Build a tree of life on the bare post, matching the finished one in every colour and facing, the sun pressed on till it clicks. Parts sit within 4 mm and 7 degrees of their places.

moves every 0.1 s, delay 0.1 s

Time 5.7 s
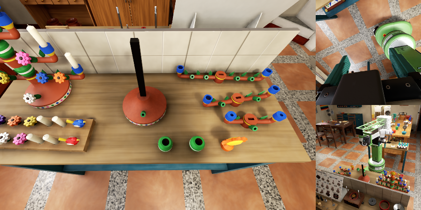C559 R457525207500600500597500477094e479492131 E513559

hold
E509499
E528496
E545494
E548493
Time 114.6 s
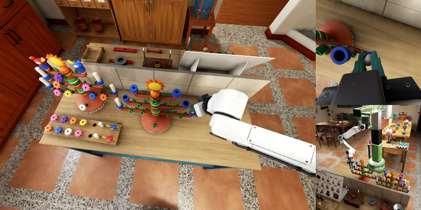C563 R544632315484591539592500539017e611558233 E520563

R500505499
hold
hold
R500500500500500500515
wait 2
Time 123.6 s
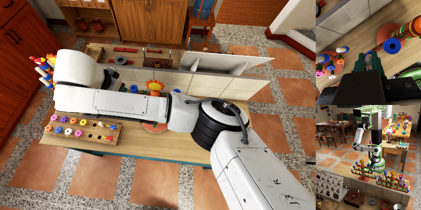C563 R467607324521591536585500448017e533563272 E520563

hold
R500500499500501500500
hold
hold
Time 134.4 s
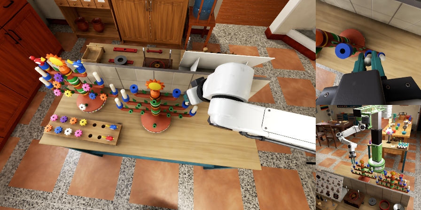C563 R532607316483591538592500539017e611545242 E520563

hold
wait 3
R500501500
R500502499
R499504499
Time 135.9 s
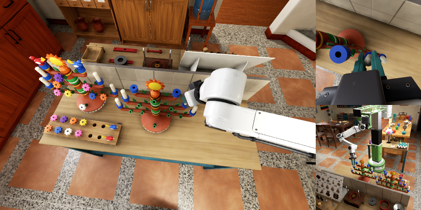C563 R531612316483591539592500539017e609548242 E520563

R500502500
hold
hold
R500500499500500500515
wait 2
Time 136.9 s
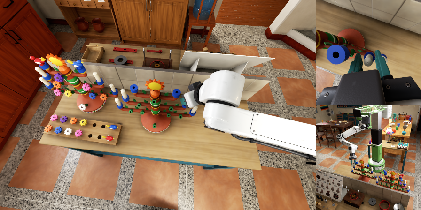C563 R531614316483591539592500539032e609549242 E520563

R502488496e505490499
R504481491e508486496
R504480487500501500500e509487494
R501487482500503500506
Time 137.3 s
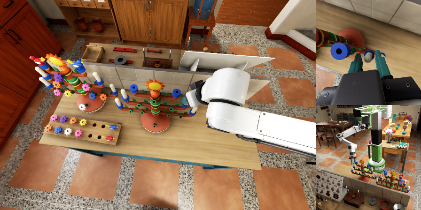C563 R532609314483591539592500539032e611546241 E520563

R495502474501506500500
R489517467501510500500
R484530464501513501500
R480536465501515501500e483546488
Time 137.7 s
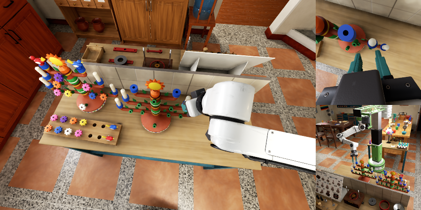C563 R531609304486590541595500532038e612551237 E520563

R477539467501515500500e477547491
R474540470501516500500e470548493
R472541473501517500500e464549494
R470540476501518500500e459547495
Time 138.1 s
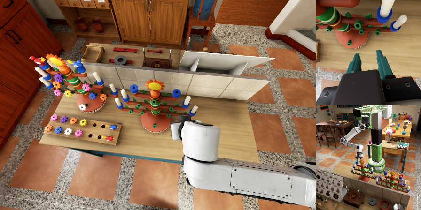C563 R521625291495590544599501510038e603571232 E520563

R467539480500519500500e453545495
R465536485499520500500e448542494
R464532489499520500500e445538494
R463528493499520500500e443534493
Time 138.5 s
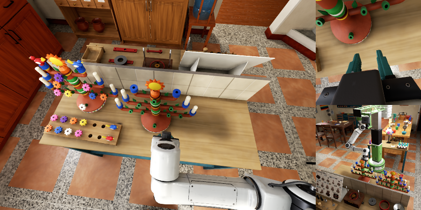C563 R508642282507590544598501483038e584590230 E520563

R462524497498519501500e441529493
R461519501498519501500e441523494
R461514504498519501500e442516498
R461511506497519502500e445507505
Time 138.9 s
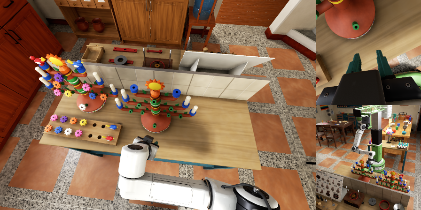C563 R492652281519591538590500455038e560602227 E520563

R462507508496519503500e452498514
R462502510497519504500e457491522
R462497511497519505500e461487526
R462493512496518505500
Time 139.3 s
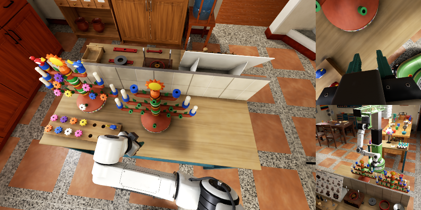C563 R477656283525593527574499432038e539602232 E520563

R463490511496518506500
R465489509496518507500
R468488508497518508500
R470488507497518508500
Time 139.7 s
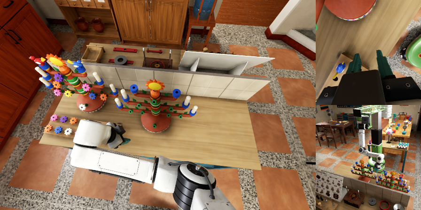C563 R462653287524596514553500415038e524596242 E520563

R472488504497518508500
R474489502497518508500
R478491501498518508500e489492506
R480494499498517508500
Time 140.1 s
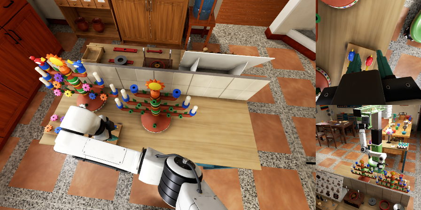C563 R450648289516599505529500404038e515591245 E520563

R483498498499518508500
R486503496500518507500
R490508497500518506500
R493511497500516505500
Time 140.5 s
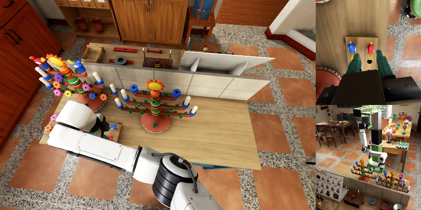C563 R442647289506600500503500400038e512590245 E520563

R496511498500512504500
R499509499500507502500
R500504500501503501500
hold
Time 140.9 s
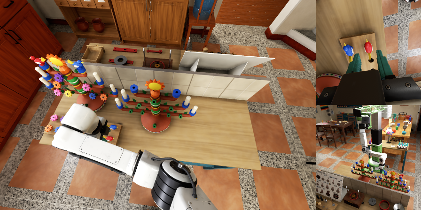C563 R441652288500600499485500401038e512592242 E520563

hold
hold
R500509499
R501518499
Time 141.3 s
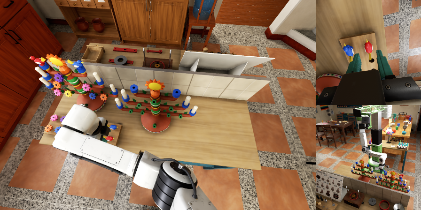C563 R440652288500600500484500401038e512593242 E520563

R501523499
R501522499
R500521499
R500519500
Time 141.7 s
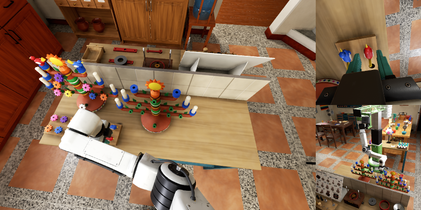C563 R441660288500600500484500401038e511593240 E520563

R500514500
R500510500
R500505500
R500502500
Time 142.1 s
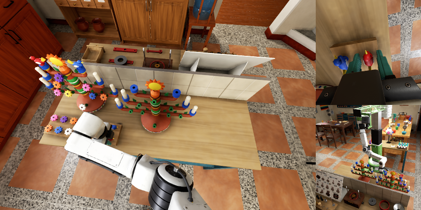C563 R441667288500600500484500401038e510593240 E520563

hold
R500500500500500500479
hold
R500499500
hold
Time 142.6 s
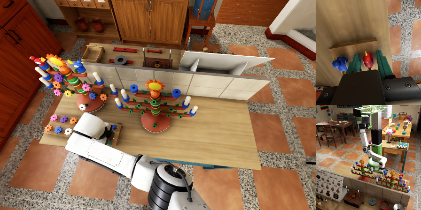C563 R441668288500600500484500401035e509593240 E520563

hold
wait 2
R500500500500500500494
R500496500
R500490500e504500504
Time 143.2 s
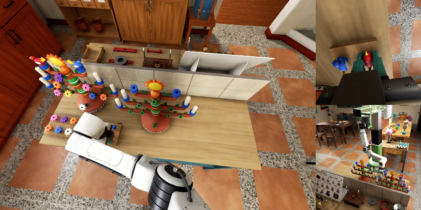C563 R441667288500600500484500401022e509593240 E520563

R500485500
R501485500499497500500
R500486500499492500500
R500486501500487500500
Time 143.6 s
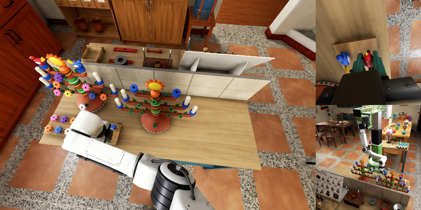C563 R441662288500600500487500401022e511593241 E520563

R499485501500484499500
R498484501500482499500
R498483502500481499500
R498484503500480499500
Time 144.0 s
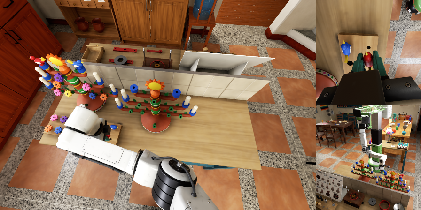C563 R440655288501600500511500401022e512592243 E520563

R498483504500480499500
R497483504500480498500e500490512
R497483505501481498500e500489513
R497483506501481498500
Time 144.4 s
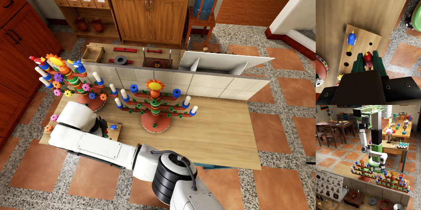C563 R439649290503600501539500408022e512589247 E520563

R497483506501481499500
R496483507501481498500
R497483508501481498500
R497483508501480498500
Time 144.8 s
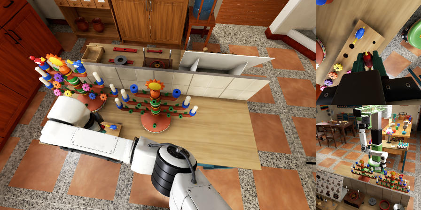C563 R438642293505600504563500422022e511585251 E520563

R497484508501480499500
R497483508502481499500
R498483508502481499500
R498483509502481499500
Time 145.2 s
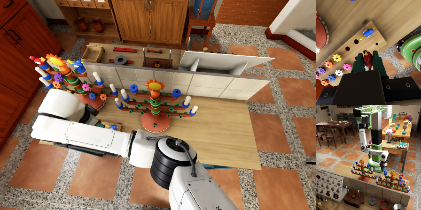C563 R437635296505600507582500443022e511581255 E520563

R499484509502481499500e504488512
R500484509502481499500
R501484509501480499500
R502484509501480499500
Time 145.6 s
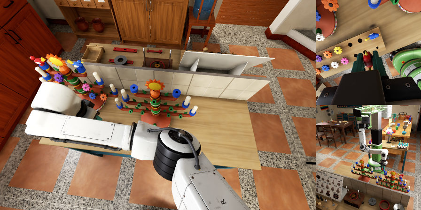C563 R436628300504599511595500468022e512576259 E520563

R503484510501481500500
R504484509501481500500
R505484509501481500500
R507483509501481500500
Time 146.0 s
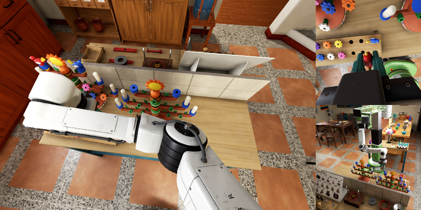C563 R438622304501599513600500496022e515573263 E520563

R508483509500480500500e514489511
R510483509500480500500e515489511
R511483509500481500500e516489510
R512483508499481500500
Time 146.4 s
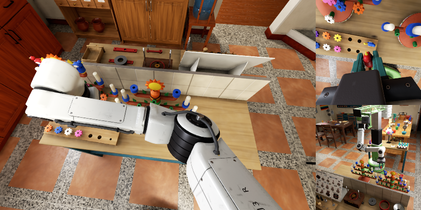C563 R441615308497599514597500524022e521569267 E520563

R514482509499481500500
R516482508499481499500
R517482508499480499500
R518482508498480499500
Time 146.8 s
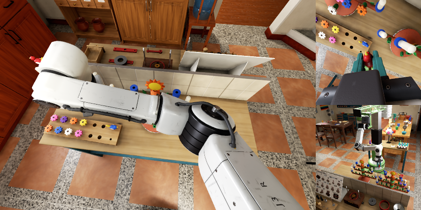C563 R447608311494599511587500550022e527565271 E520563

R520482508498481499500
R522481508498481498500
R523481508498481498500
R524481508498481498500e519484508
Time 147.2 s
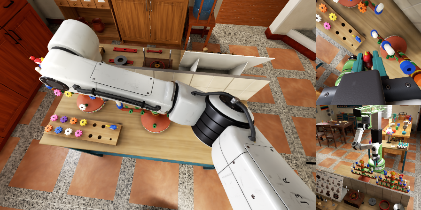C563 R456600315493600506569500572022e534560274 E520563

R525482508498481498500e520482508
R526483508499480497500e522476509
R527484508499481497500e522474508
R528486507498481497500e520478506
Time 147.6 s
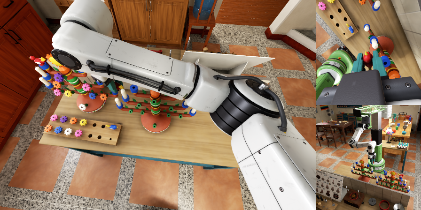C563 R466593318495600503546500589022e543552277 E520563

R527490507498481497500e518482504
R525496506499481497500e518480504
R519502505500484497500e515484502
R512508503500489498500
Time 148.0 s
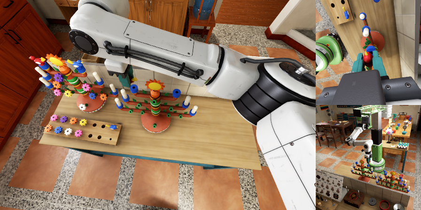C563 R477590321499600500521500598022e551544279 E520563

R505509501500493499500
hold
hold
hold
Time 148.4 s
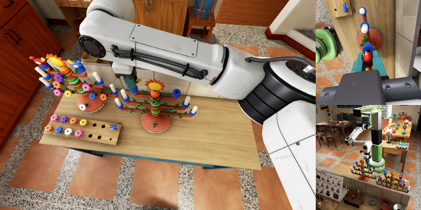C563 R479593321500600500512500599022e553543279 E520563

R500501500
R499503500499500500500
R499504500
R499505499
R500506499
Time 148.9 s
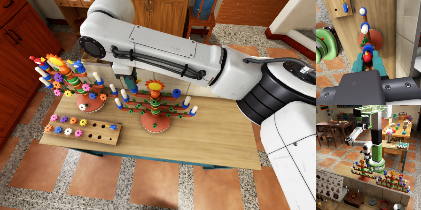C563 R479594321500600499512501599022e553543279 E520563

R500506500
R500505500
R500505500
R500505500
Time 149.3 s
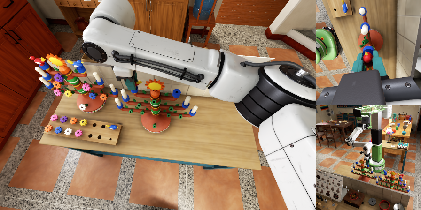C563 R479596321500600499512501599022e553545278 E520563

R500505500
R500503499
hold
hold
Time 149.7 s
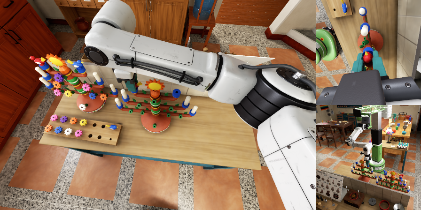C563 R479598321500600499512501599022e553546278 E520563

hold
R500500500500499500516
hold
hold
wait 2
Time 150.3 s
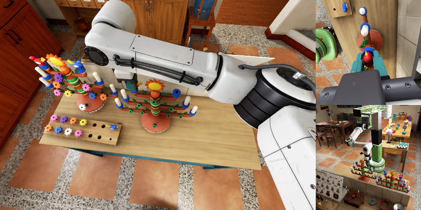C563 R479598321500600499511501599029e553546278 E520563

hold
R500494500
R500485500500501500500
R500477500
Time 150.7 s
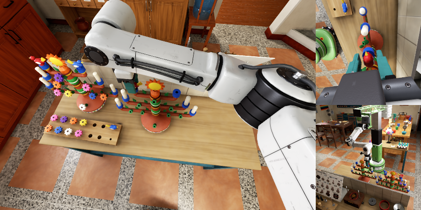C563 R479598321500600499511501599038e553546278 E520563

R500472499e502483504
R494472499
R482476500
R468488498
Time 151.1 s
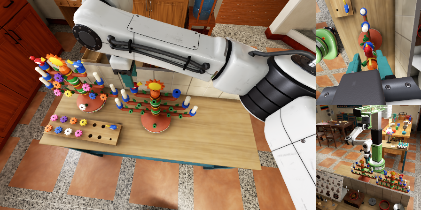C563 R478587321500600499512501599038e552540280 E520563

R458500494500501499500
R457515490
R463531487501501500500
R473543485e480521495
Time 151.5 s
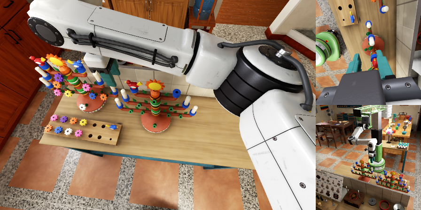C563 R463586319501600499513501599038e538538281 E520563

R479548484500501500500e486522493
R484549485500501500500e488524492
R487550485e490528490
R488551485501501501500e491527490
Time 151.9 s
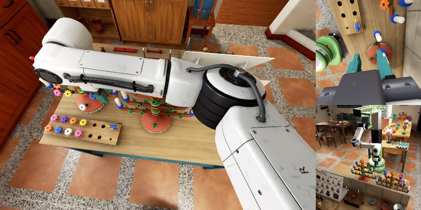C563 R453606313501600499514501599038e531548279 E520563

R488552485e490525489
R488551486e488524488
R489551487e486524487
R489551488e484523486
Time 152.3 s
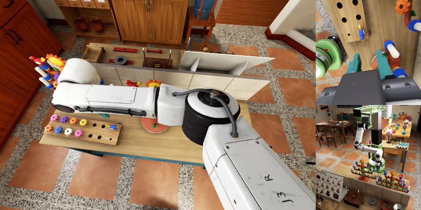C563 R448627307501600500515500599038e526558274 E520563

R489549490500501501500e482520485
R490542492e483516486
R494531496
R498518498
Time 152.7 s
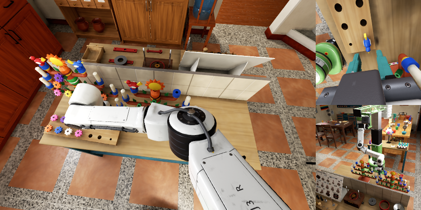C563 R444648303500600499516501599038e519567268 E520563

R500507500
hold
hold
hold
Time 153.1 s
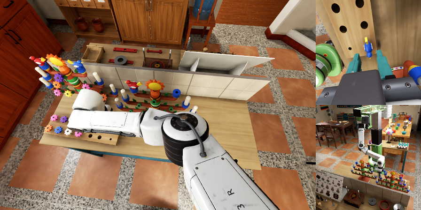C563 R443653303500600500516500599038e517569266 E520563

R500509500
R499518500
R499522499
R499520500
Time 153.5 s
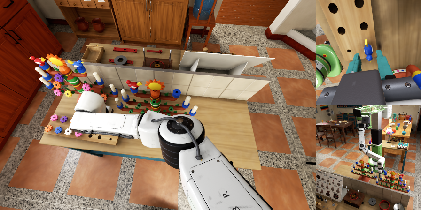C563 R443657303500600500516500599038e515570265 E520563

R500519500
R500518500
R500515500
R500510500
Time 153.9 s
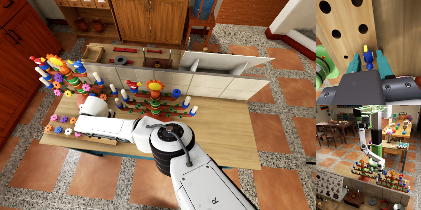C563 R443665303500600500516500599038e511572262 E520563

R500505500
hold
hold
R500499500500500500479
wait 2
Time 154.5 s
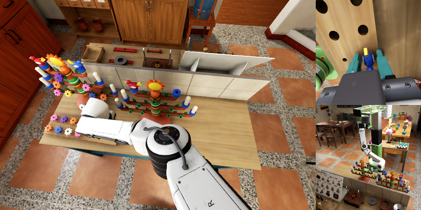C563 R443667303500600500516500599038e509573260 E520563

hold
hold
hold
R500498500
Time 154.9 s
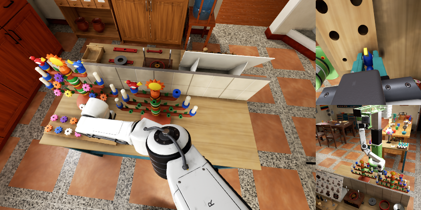C563 R443667303500600500516500599023e509573260 E520563

R500493500
R500486500500500500495
R503481499e515494511
R507477498
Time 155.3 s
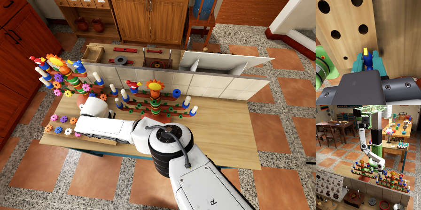C563 R443665303500600500516500599022e511573261 E520563

R517470496
R525462494
R532457494500499500500e550492514
R534455493e549489512
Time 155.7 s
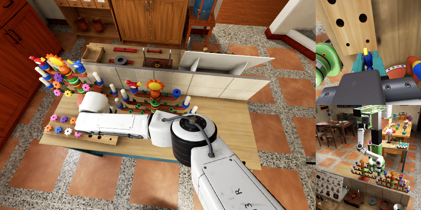C563 R449652301500600500516500599022e524571267 E520563

R536455493e547488508
R536455494499499500500e544488505
R536457495e542488503
R537457496500499501500e541487502
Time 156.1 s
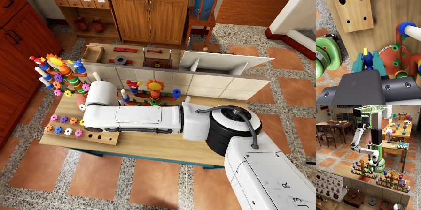C563 R463634299499600501515500599022e545566270 E520563

R537457497500499501500e540485500
R537456498e539483499
R538457500499499500500e537482498
R539458501499499501500e536482496
